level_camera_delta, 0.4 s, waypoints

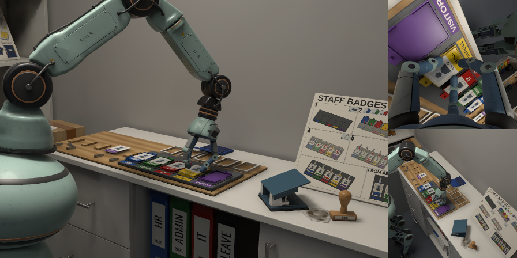R 7 429 1333, -26 94 -23, -96 -22 19, 40, tips 0 -30 146, 18 11 144, -26 20 146. Base. Camera 477, 0 23 97, 100 -2 0

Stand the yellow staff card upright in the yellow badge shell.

R500503499496500492485t500505498i499499499m505492498 B500500500
